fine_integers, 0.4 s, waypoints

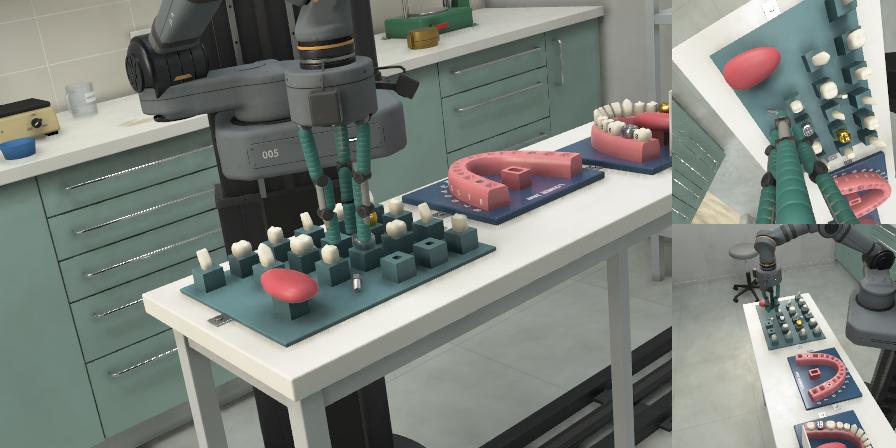R 482 44 46, -1 -1 -100, -70 -71 2, 26. Base. Camera 1458 -62 390, -94 9 -32, 14 98 -14
48231,4404,4557,28893,-11893,-92,2577,0,0,0

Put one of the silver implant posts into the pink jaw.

48193,4462,-1141,28870,-11990,-77,2578,3,-1,-1
